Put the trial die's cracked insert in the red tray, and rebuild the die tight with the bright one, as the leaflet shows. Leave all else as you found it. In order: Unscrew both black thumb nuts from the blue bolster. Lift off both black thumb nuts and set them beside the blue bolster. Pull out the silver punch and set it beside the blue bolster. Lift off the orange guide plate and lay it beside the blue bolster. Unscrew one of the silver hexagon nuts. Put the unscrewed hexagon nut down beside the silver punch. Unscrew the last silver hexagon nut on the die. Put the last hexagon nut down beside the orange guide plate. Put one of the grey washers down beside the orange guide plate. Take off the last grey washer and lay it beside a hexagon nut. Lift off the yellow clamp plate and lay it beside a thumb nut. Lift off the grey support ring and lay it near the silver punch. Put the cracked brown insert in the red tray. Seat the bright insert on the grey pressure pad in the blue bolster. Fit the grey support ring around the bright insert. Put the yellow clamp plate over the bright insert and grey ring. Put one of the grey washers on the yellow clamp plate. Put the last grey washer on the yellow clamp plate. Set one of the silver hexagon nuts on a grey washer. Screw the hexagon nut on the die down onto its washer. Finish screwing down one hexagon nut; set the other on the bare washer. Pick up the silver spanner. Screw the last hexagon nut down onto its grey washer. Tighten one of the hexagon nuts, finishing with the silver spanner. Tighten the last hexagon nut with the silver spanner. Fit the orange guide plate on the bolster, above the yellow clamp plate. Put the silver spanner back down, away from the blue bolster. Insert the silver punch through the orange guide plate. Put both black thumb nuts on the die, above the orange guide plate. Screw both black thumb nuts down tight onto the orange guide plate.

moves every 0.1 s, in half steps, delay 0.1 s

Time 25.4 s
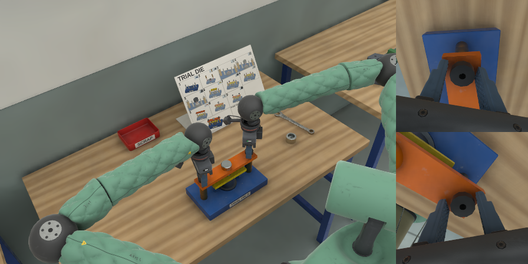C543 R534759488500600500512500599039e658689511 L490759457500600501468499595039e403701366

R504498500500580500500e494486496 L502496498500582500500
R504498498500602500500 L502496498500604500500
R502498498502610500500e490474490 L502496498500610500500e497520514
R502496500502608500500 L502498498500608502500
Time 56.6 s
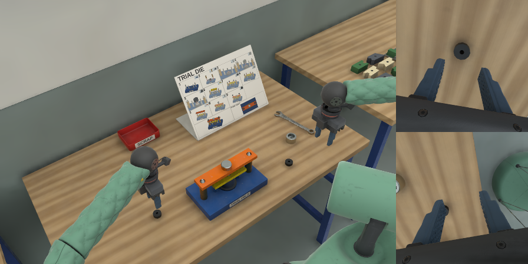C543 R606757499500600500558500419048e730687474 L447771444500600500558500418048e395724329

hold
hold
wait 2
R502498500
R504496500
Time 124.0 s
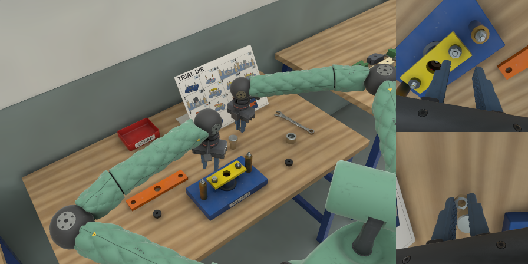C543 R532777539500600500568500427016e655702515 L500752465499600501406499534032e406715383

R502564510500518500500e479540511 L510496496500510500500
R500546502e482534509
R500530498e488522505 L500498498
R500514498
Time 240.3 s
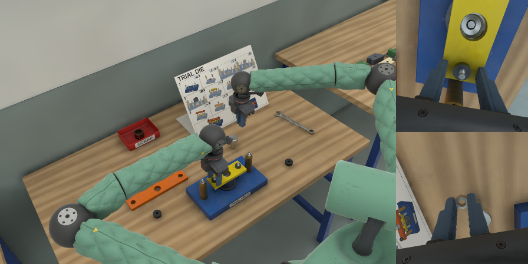C543 R532770542500600500558500419016e655701515 L501769464500600500558500418040e406713383

R496474456500446500500e488500501 L500454500
R495462434500418498500e490494500 L494434506
R492454418500398498500e490496500 L481424515500500500492
R490454413500392500500e488500501 L458446534
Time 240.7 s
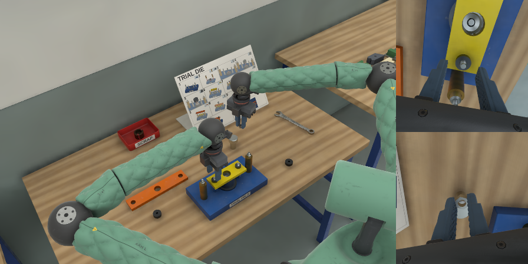C543 R531765532500600500585500447016e656699514 L501760465500600500558500418040e406709382

R490456411500388500500e488500501 L436474555
R490460407498386500500e482504503 L423496565
R488466405498388498500e478508505 L421508567
R490472405500390498500e474512507 L425518565
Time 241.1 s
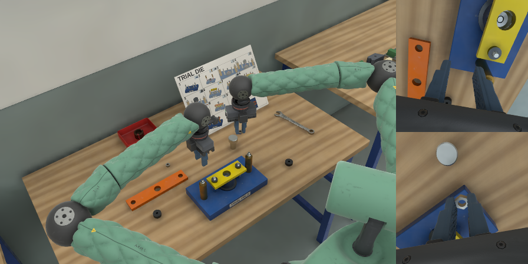C543 R528756513500600500596500529016e655697514 L488753476500600499558499418032e406708381

R490480401500388500500e470512507 L425526563
R492488404498390500500e468516507 L427532561
R492494408498398500500e466522508 L429538561
R493498430498422500500e468518507 L433544559
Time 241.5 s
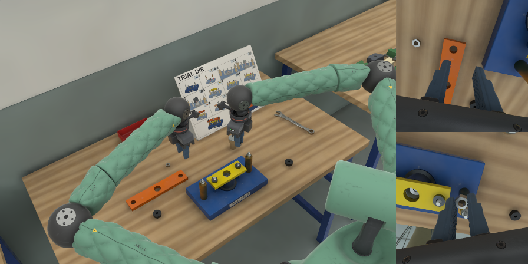C543 R526752492500600501541499591016e649698514 L471759490501600499558499418032e406712382

R496498450498444500500 L435550557
R499498474500470500500 L444558550
L456560540
L473554525
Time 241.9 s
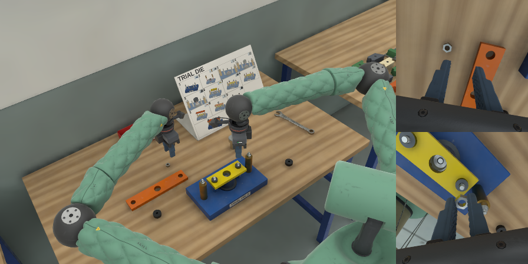C543 R524752481500600500498500600016e645700515 L456770502501600499558499418032e407718386

L489538512e505518516
L500518504
hold
hold
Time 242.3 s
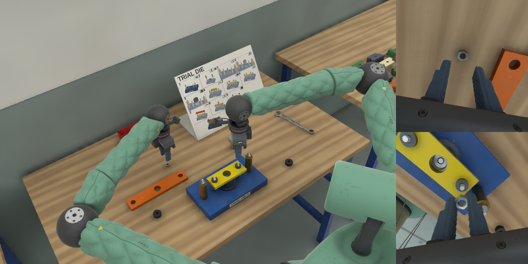C543 R524752481500600500498500600016e645700515 L452779506500600500558500418032e407721388

R502498498 L502498498
hold
hold
R504520498500496500500 L504514498
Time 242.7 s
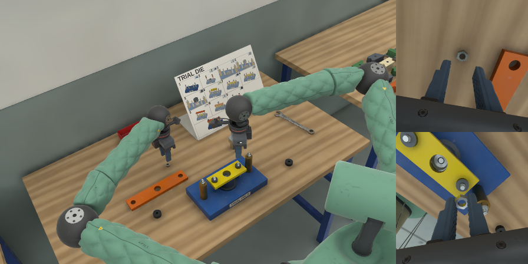C543 R524752481500600501498499600016e645700515 L452779506500600500558500418032e407721388

R504542498498494500500 L504532498
R504550500498494500500 L502544500500498500500
R502542500e498528508 L502544500
R502530498 L504534498
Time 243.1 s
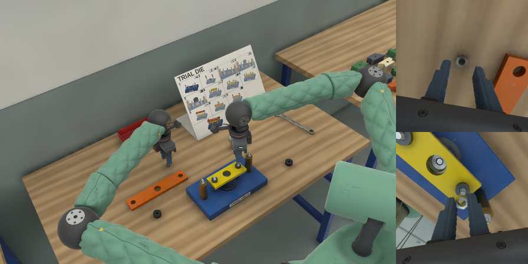C543 R524760481501600500495500600016e645705516 L452786506500600500558500419032e407724388

R504516498502506502500 L504518498
R504508498502546502500 L502508498
R502502496500588500500e494490498 L502500498500500500468
R502502496498606500500
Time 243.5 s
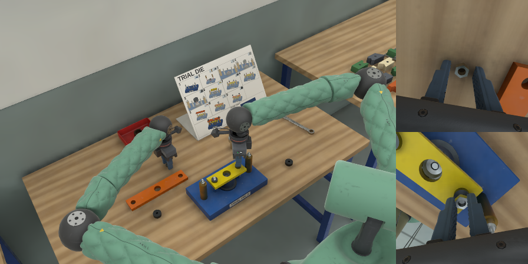C543 R524764481500600501508499600016e645706517 L452792506500600500558500419032e407727388

R502502496498608500500e494484496
R502502496498610500500
R502502496500610500500e494484496 L502496500
R502502496500612500500
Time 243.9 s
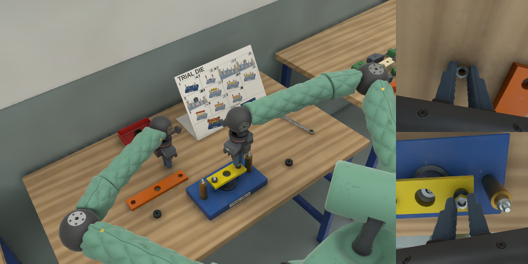C543 R524764481500600500578500563016e645700515 L452792506500600500558500419016e407727388

R502502496500608500500e494482496
R502502496498608502500
R502502496500612502500e494480494
R502502498500608500500e490474492
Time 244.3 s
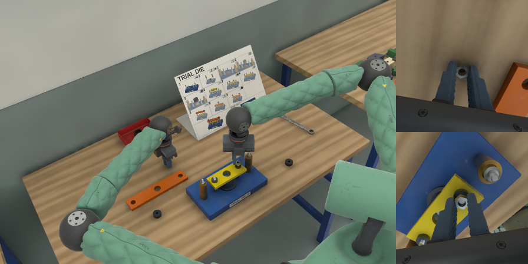C543 R524764481500600500599500484016e645694513 L452792506500600500558500419016e407727388

R500502498498608500500
R500502498498610502500e494482494
R500502498500612502500
R502502498500610502500e490474490
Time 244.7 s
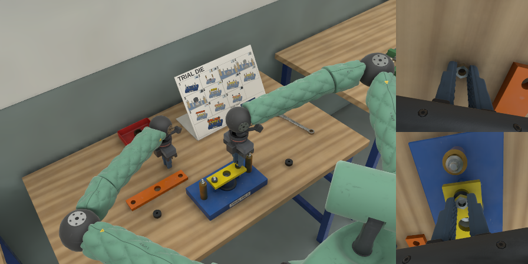C543 R524764481500600500555500417016e644687511 L452792506500600500558500419016e407727388

R502502498500610502500
R502502498500608500500e489472487
R502502498500610500500
R502502500500612500500e487468485
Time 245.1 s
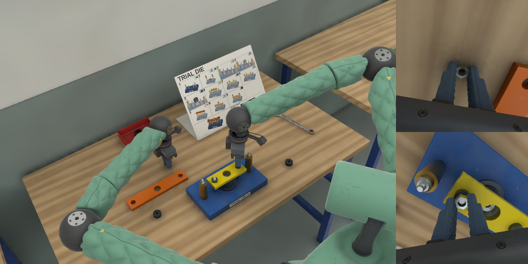C543 R524764481500600500477500403016e644679508 L452792506500600500558500419016e407727388

R502502500500612502500
R502502500500614502500e485466483
R502502500500612500500
R502502500500614500500e479462477
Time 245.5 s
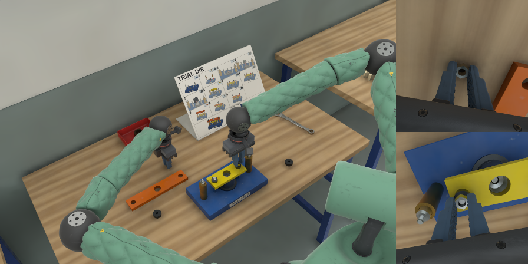C543 R524765481500600500411500454016e642670503 L452792506500600500558500419016e407727388

R504502500500614500500
R504500500500616500500e477456471
R504498500502614500500
R504494500502604500500e475456469
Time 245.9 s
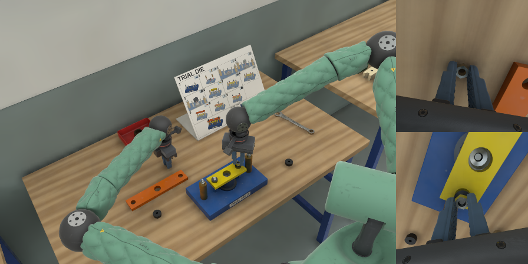C543 R524765481500600499407500538016e640659496 L452792506500600500558500419016e407727388

R504494500500562500500
R504492500500520500500
hold
hold
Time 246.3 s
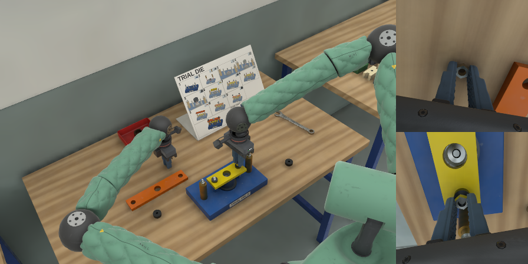C543 R524765481500600500436500577016e637652491 L452792506500600500558500419016e407727388

hold
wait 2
L504496498
hold
hold
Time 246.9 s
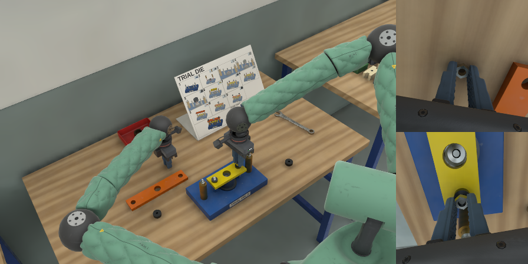C543 R524765481500600499436500577016e637652491 L452792506500600500558500419016e407727388

R502498498
hold
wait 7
R502498498500500500511 L502482498
L502464498
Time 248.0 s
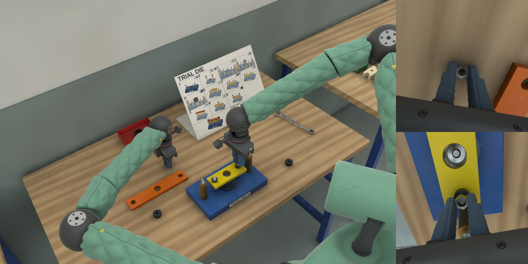C543 R524765481500600500436500577016e637652491 L453792506500600500558500419016e407727388

L502446498
L502436500
L502432500
R502498500500492500500 L504436500
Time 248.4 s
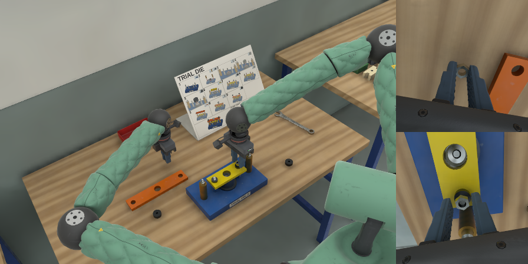C543 R524765481500600500436500577027e637652491 L452782506500600500558500419016e407723388

R502498500500452500500 L504448498
R504498500500410500500e508554540 L502464498
R504500500500392500500 L502482500
R502498498500386500500e506562540
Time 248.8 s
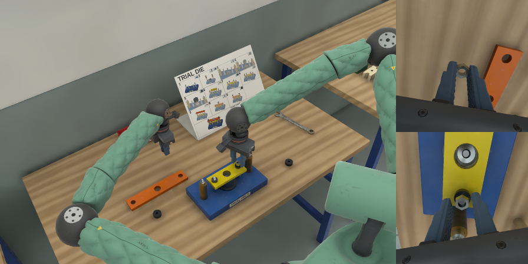C543 R524765481500600500413500550027e639658495 L452771506500600500558500419016e407719388

R502498498500384500500 L502498498
R500496498500386500500e505558534
R502498498500386500500e503554530
R502498498500388500500
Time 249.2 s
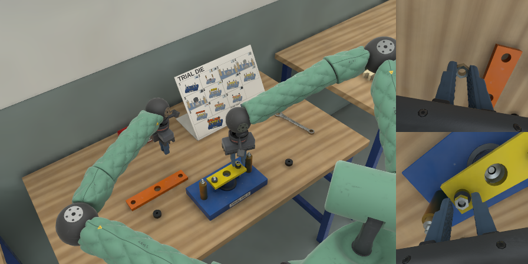C543 R524765481500600500406500465027e642669503 L452770506500600500558500419016e407719388

R502500498500388500500e501556528
R502498498500390500500e499546522
R502496498500392500500
R502498498500390500500e499550522
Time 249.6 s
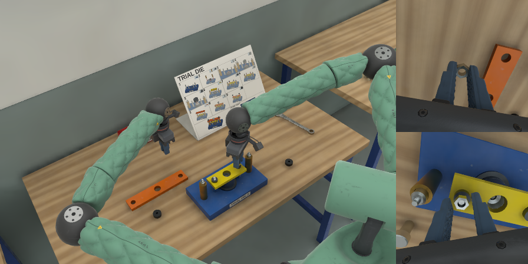C543 R524765481500600500464500407027e644678507 L452770506500600500558500419016e407719388

R502498500500394500500e497542518
R504498498500392500500
R502498498500390500500e495542516
R502498500500392500500
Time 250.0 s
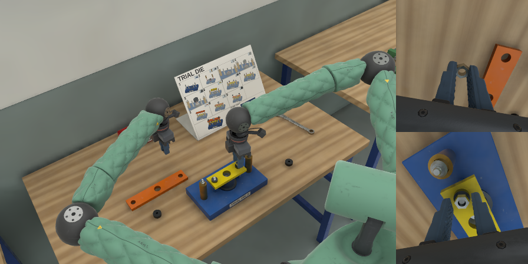C543 R524765481500600500545500411027e645687511 L452770506500600500558500419016e407719388

R502496498500390500500e495538514
R504498498500394500500
R502498498500394500500e495536512
R502498500502390500500
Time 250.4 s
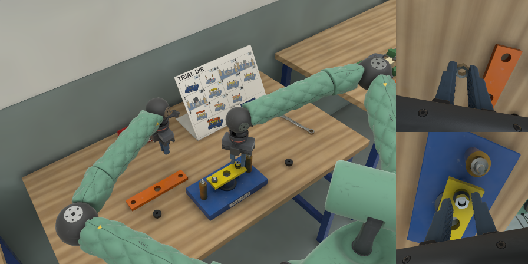C543 R524765481500600500596500473027e645694513 L452770506500600500558500419016e407719388

R502498498502392500500e494534510
R502498498500390500500
R502498498500392500500e496536510
R502496500500394500500
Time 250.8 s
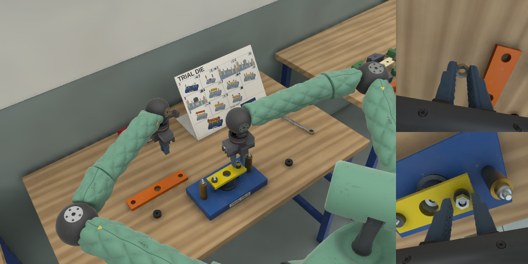C543 R524765481500600500584500554027e645700515 L452770506500600500558500419016e407719388

R502496498500404500473e496528508
R502498498500444500500
hold
hold
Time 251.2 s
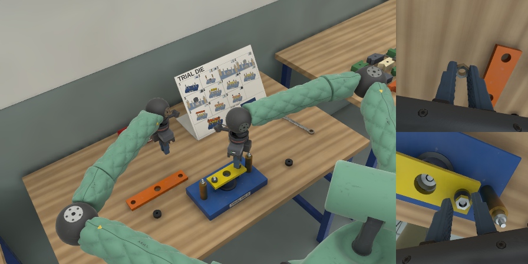C543 R524765481500600500535500594019e644704516 L452770506500600500558500419016e407719388

hold
hold
R502498496498514500500
R502498496498556500500e496498500
R502498496500594502500
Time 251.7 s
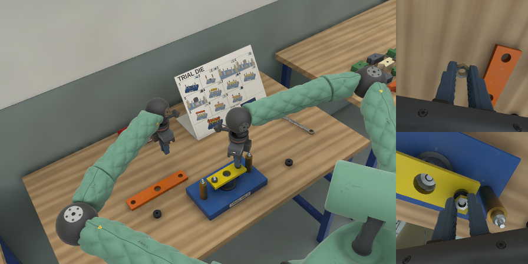C543 R524765481500600500538500592016e644704516 L452770506500600500558500419016e407719388

R502498496500606502500e498484496
R502498496500610500500
R502498496500612500500e492478494
R502498496500610502500
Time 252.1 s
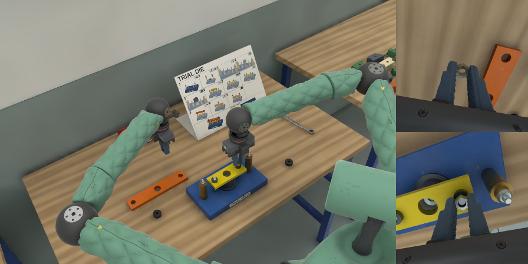C543 R524765481500600500591500541016e645699515 L452770506500600500558500419016e407719388

R502498496498610502500e496480494
R502498496498610502500
R502498496500610500500e492478494
R502498496500612500500
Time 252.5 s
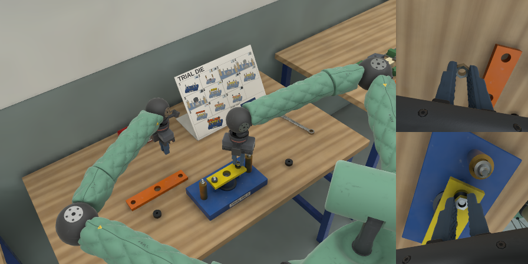C543 R524765481500600500592500461016e645693513 L452770506500600500558500419016e407719388

R500498496500612502500e492476492
R500498498500612502500
R500498498500610502500e492474490
R502498498500612502500
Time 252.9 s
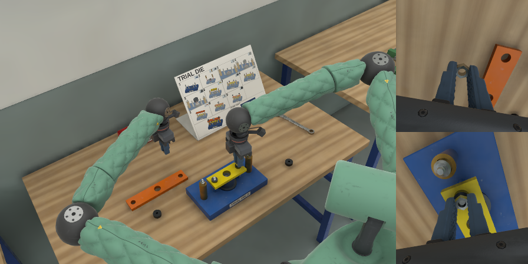C543 R524765481500600500533500406016e644686511 L452770506500600500558500419016e407719388

R500498498500610502500e491472488
R502498498500612502500
R500498498500608502500e487468485
R502498498500614500500
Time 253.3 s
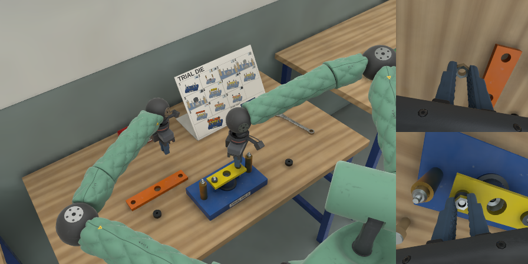C543 R524765481500600500452500412016e643678507 L452770506500600500558500419016e407719388

R502498498500616502500e485464481
R502498498500614502500
R502498500500614500500e481460477
R502498500500616500500
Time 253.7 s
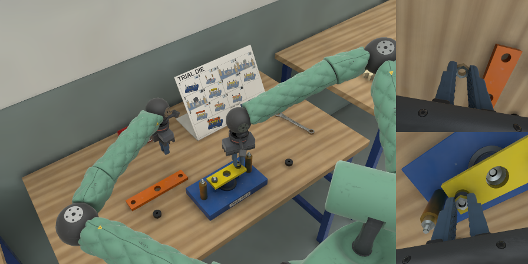C543 R524765481500600500402500480016e642668502 L452770506500600500558500419016e407719388

R502498500502612500500e477458473
R502498500502614500500
R502498500500592500500e477466477
R504498500500548500500
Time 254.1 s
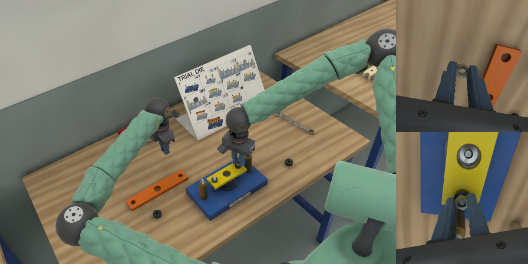C543 R524765481500600500422500562016e638657495 L452770506500600500558500419016e407719388

hold
hold
hold
hold
R502498498500500500500
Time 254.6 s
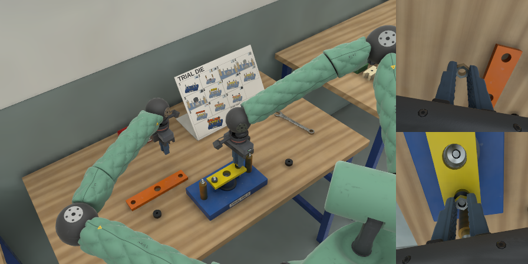C543 R524765481500600499437500577016e637653492 L452770506500600500558500419016e407719388

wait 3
R504498498500500500511
hold
hold
R502496500
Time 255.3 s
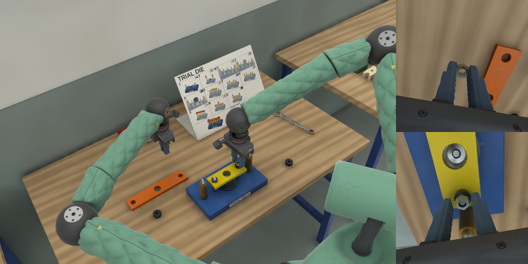C543 R524765481500600499437501578027e637653492 L452770506500600500558500419016e407719388

R502496500500498500500
R502498500502464500500
R502498498502418500500e506550536
R504500500500392500500e510562542
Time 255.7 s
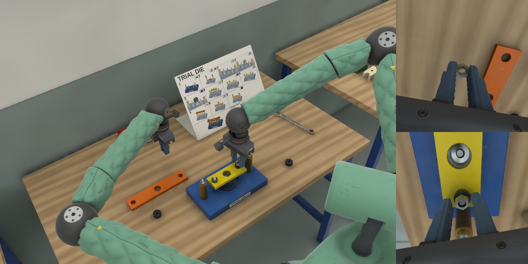C543 R524765481500600500422500563027e638655494 L452770506500600500558500419016e407719388

R504498500498388500500e508562540
R502498498500388500500
R500498498500388500500e503558534
R502498498500388500500
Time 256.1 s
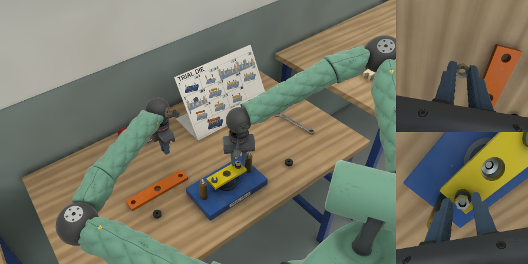C543 R524765481500600500402500482027e641667501 L452770506500600500558500419016e407719388

R502496498500386500500e503554528
R502498498500390500500
R502498498500390500500e499548522
R504498500500388500500
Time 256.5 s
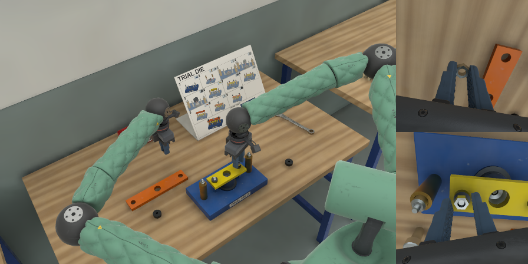C543 R524765481500600500450500414027e643677507 L452770506500600500558500419016e407719388

R502496498500394500500e497544520
R502498498500390500500
R502498498500392500500e493540516
R502500498500392500500
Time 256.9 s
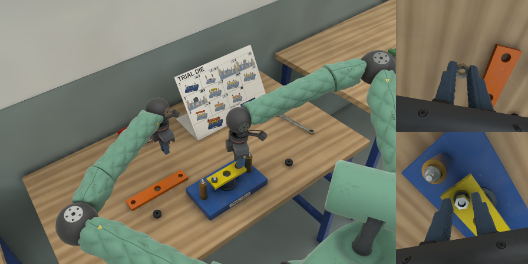C543 R524765481500600500530500405027e645685510 L452770506500600500558500419016e407719388

R502496500502392500500e495540514
R502498500500392500500
R502498498500390500500e495538514
R502498498500392500500
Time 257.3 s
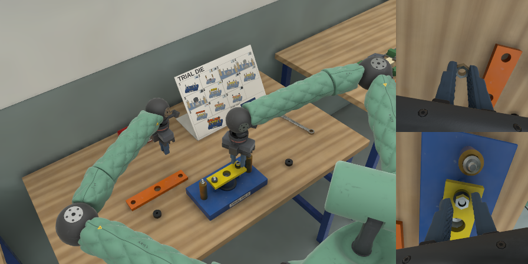C543 R524765481500600500590500457027e645693513 L452770506500600500558500419016e407719388

R502496498502392500500e497536512
R504500498500394500500e496536510
R502496498500390500500
R502498500500390500500e496534510
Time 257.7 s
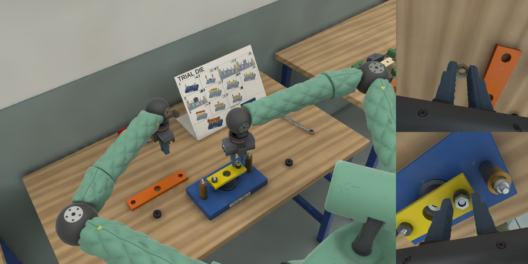C543 R524765481500600500592500538027e645699515 L452770506500600500558500419016e407719388

R502498500500392500500
R502498498500396500473e496532508
R502498498500432500500
hold
